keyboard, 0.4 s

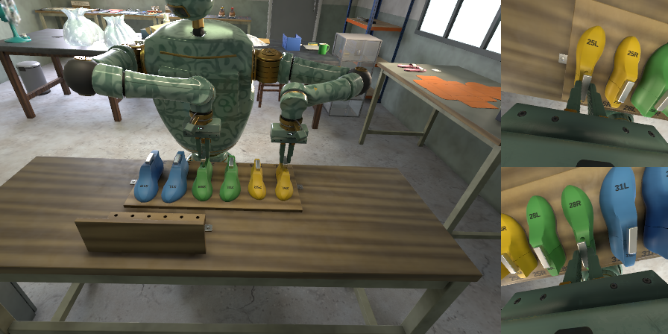R -131 477 750, 0 100 0, -100 0 -1, 13. L 138 485 752, 0 100 0, -100 0 -1, 13. Base. Camera 590, 3 57 82, 100 -5 0

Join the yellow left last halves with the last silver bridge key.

R> f10 x13 L> f9 x13
